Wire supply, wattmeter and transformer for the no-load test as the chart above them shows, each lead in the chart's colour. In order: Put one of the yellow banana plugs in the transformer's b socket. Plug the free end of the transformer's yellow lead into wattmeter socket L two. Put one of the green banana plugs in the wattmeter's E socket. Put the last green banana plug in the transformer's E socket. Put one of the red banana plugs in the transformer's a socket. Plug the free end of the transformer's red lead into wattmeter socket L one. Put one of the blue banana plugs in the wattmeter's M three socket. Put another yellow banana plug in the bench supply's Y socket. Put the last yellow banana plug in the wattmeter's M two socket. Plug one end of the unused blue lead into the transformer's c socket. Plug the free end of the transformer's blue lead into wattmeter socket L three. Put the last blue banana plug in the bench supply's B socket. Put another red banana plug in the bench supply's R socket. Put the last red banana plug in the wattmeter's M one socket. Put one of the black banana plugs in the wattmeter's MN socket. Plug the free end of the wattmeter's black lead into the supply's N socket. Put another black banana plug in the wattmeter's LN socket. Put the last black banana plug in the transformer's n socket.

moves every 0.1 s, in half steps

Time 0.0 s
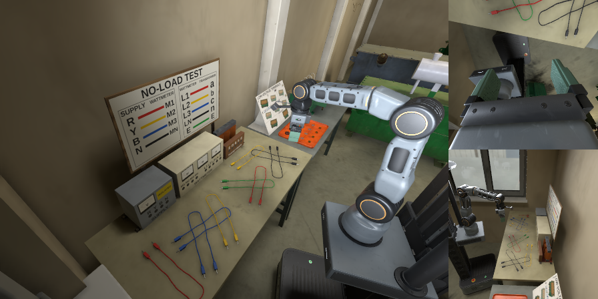C539 R575631439500600500528500596094e628574374

hold
B500500505
B500500518
B500500536
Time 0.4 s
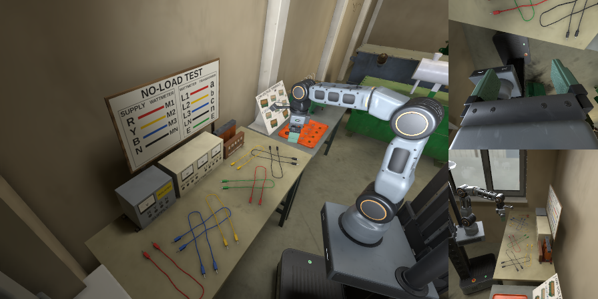C539 R573631436500600499525501597094e628574374

R499500498 B500500552
B500500562
R499500498 B500500567
B500500567
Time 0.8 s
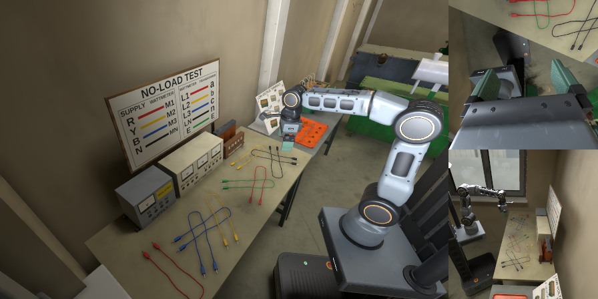C539 R560631421500600499507501600094e626574370

B500500560
B500500549
B500500534
R501500502 B500500516
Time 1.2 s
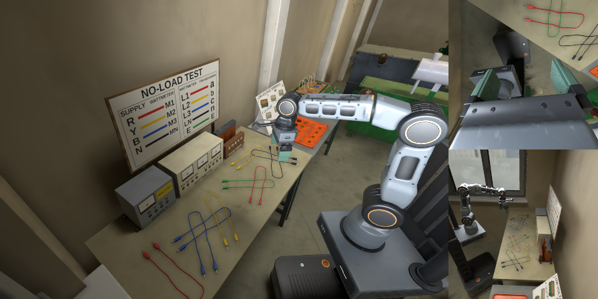C539 R553631408500600500494500600094e625574366

B506500503
B519500498
B534500499
R494502500 B546500499
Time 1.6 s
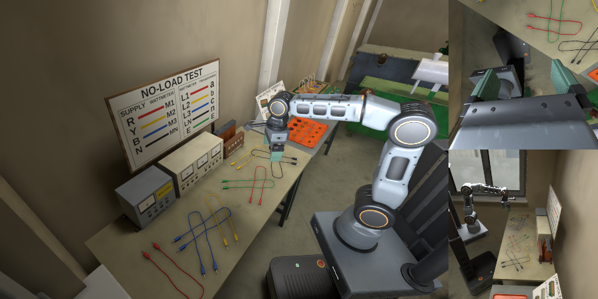C539 R544631408500600500494500600094e618574366

B555500499
B559500500
B558500500
B552500500
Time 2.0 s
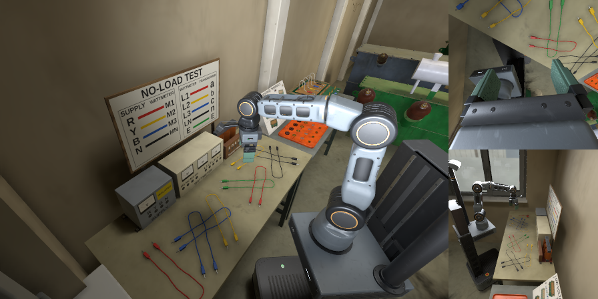C539 R519631407500600500494500600094e594574365

B543500500
B530500500
B515500500
B504500495
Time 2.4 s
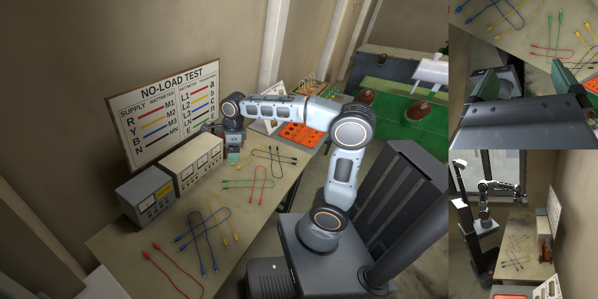C539 R508631407500600500494500600094e580574364

B499500486
B499500472
B500500459
R501500502 B500500449
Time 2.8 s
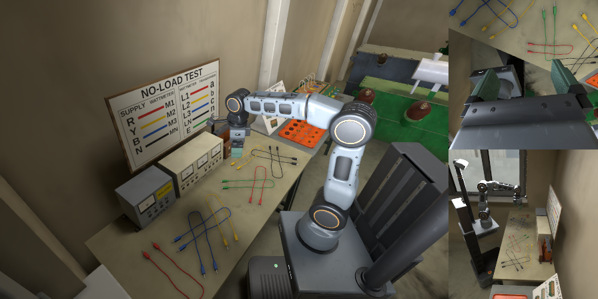C539 R513631415500600500503500600094e581574366

B500500440
R501500502 B500500432
R501500502 B500500426
B500500423
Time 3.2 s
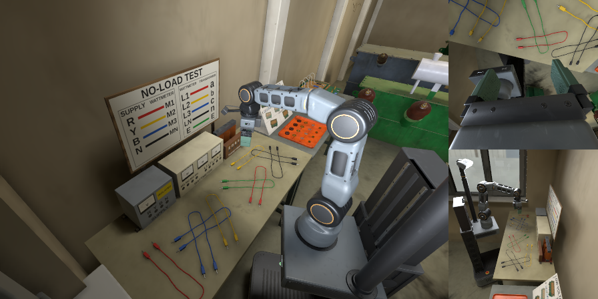C539 R527631433500600499523500597094e582574370

B500500420
B500500421
B500500424
B500500429
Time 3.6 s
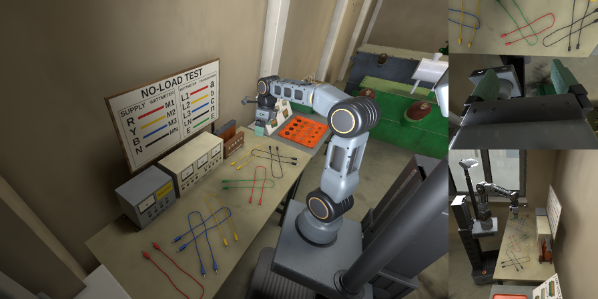C539 R546631448500600499545501589094e586574375

B500500434
B500500443
B500500453
B500500465
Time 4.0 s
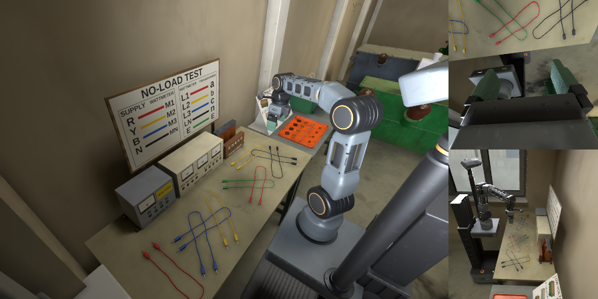C539 R561631457500600499558501581094e589574378

R498500499 B500500477
B500500489
R498500499
hold
hold
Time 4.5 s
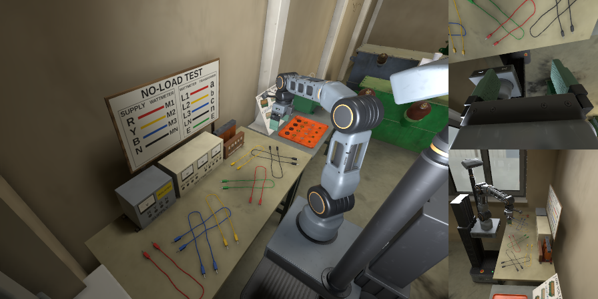C539 R563631458500600500561500579094e589574378

B500500500 E501501
E509514
E526538
E543562
E550571
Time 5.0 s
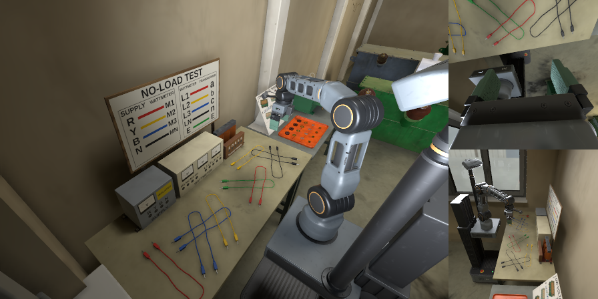C539 R563631458500600500561500579094e589574378

E540557
hold
hold
hold
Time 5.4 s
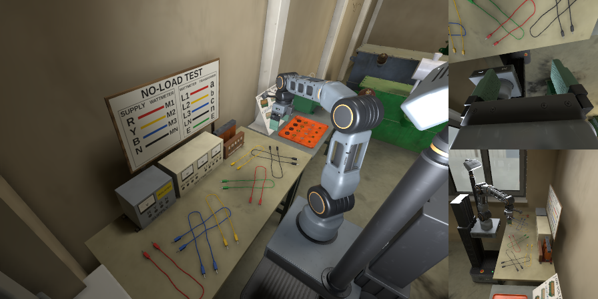C539 R563631458500600500561500579094e589574378

hold
hold
hold
R499502501500498500460
R489516506503488503460
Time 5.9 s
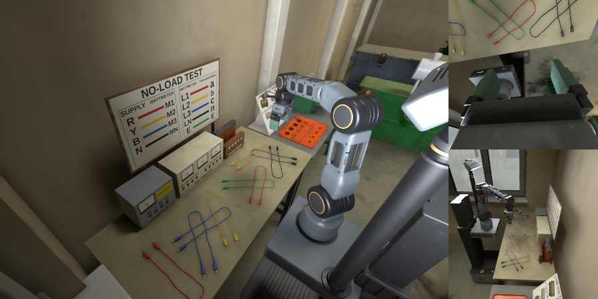C539 R563632458500600500560500580094e589574378

R476534513503476506460
R462556522505460510460
R453572530506450511460
R447580533506444514460
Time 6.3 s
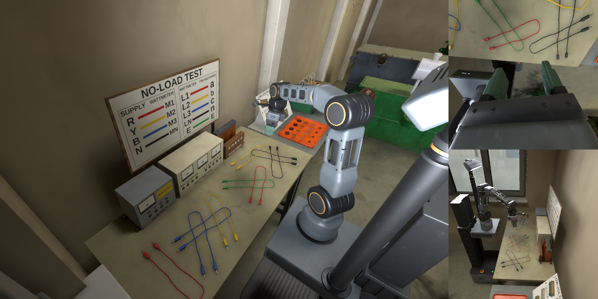C539 R555644463492600502532501595059e587575384

R444582533505442515460
R446582531503442517468
R446582531502442516500
R446582528500440517500
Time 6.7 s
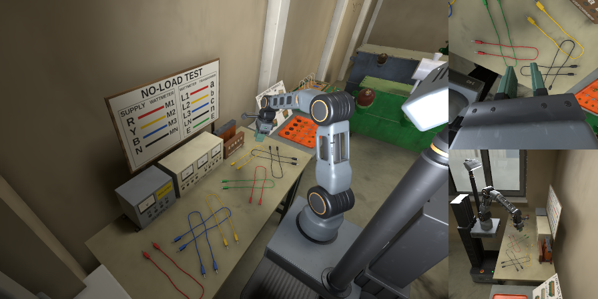C539 R543662470481598497490501599023e581579397

R446582528498440517500
R446582528496442516500
R448586528495444514500
R453594527495448514500
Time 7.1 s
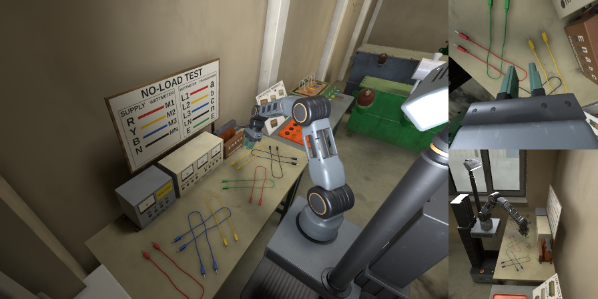C539 R532680476474595484450501586022e574590414

R458602521493454513500
R469602515495466509500
R479594510497476506500
R490568505
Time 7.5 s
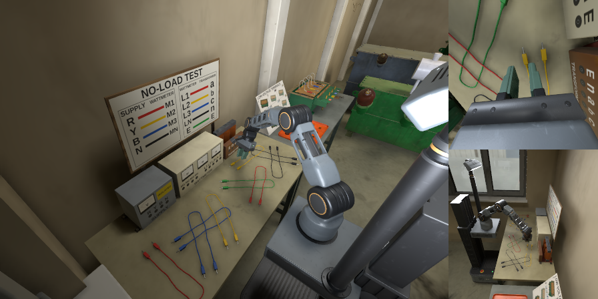C539 R526700479473593474431500572022e567606427

R496542502500496500500
R500520500
R500510500
hold
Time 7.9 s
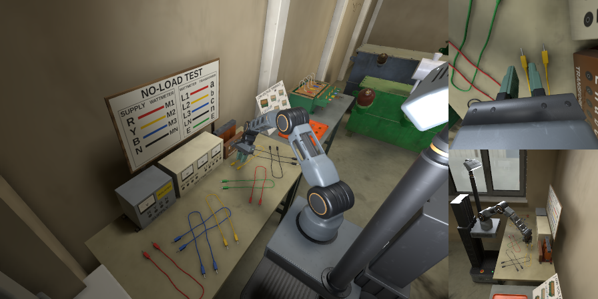C539 R526704479474593474430500572022e566610429

hold
R500500500
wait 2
R500526500500496500500
R500550500500492500500
R500554500499492501500
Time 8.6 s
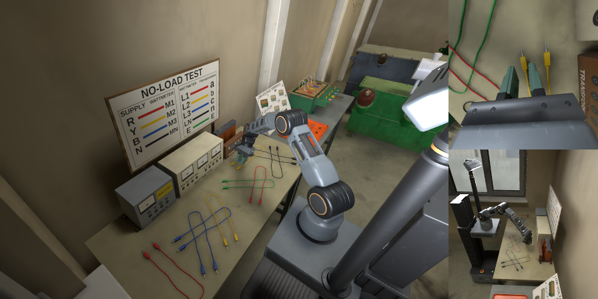C539 R526710479474593473428500570022e565613431

R500540500
R500522500
hold
R500500500
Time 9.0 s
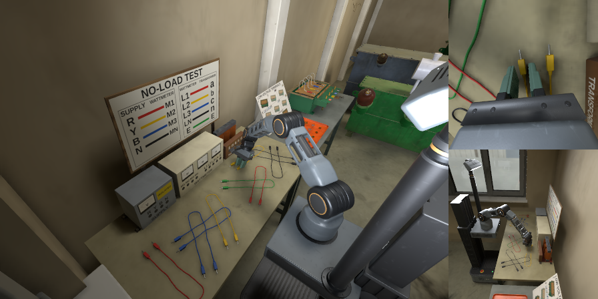C539 R525715479474593472427500569022e564617433

hold
hold
R500502500
R500506500
R500508500
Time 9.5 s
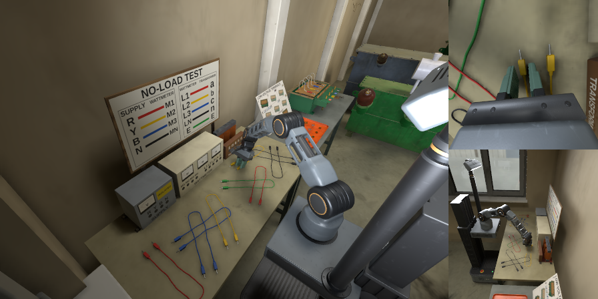C539 R525716479474593472427500569022e564617433

R500506500
R500506500
R500506500
R500506500
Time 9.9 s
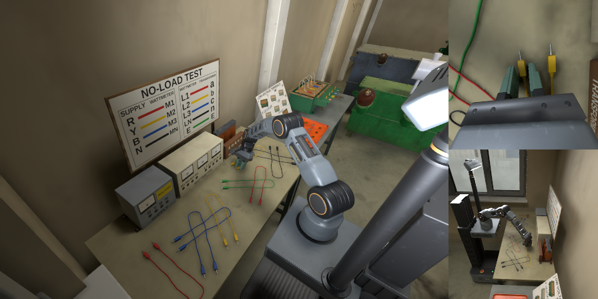C539 R525717479474593473427500569022e564618433

R500500500
hold
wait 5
R500502500500500500478
hold
